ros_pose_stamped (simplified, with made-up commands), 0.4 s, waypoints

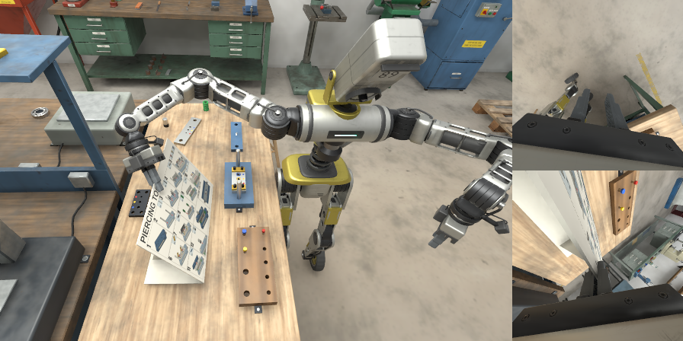R 229 -595 255, 58 39 -71, 2 87 49, 3. L 419 219 244, 0 1 -100, 70 -71 0, 29. Base. Camera 781 -358 921, -68 8 -73, 6 100 5
right_pose: {position: {x: 0.2294, y: -0.5947, z: 0.2549}, orientation: {x: 0.086, y: 0.921, z: 0.239, w: 0.295}}
right_gripper: {position: 0.0027}
left_pose: {position: {x: 0.4194, y: 0.2187, z: 0.2441}, orientation: {x: -0.924, y: -0.381, z: -0.002, w: 0.003}}
left_gripper: {position: 0.0286}
base: {forward: 0.0000, left: 0.0000, turn_left: 0.000}

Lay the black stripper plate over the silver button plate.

right_pose: {position: {x: 0.2290, y: -0.5876, z: 0.2492}, orientation: {x: 0.086, y: 0.921, z: 0.243, w: 0.293}}
right_gripper: {position: 0.0005}
left_pose: {position: {x: 0.4194, y: 0.2187, z: 0.2440}, orientation: {x: -0.925, y: -0.381, z: -0.002, w: 0.003}}
base: {forward: 0.0003, left: 0.0000, turn_left: 0.000}
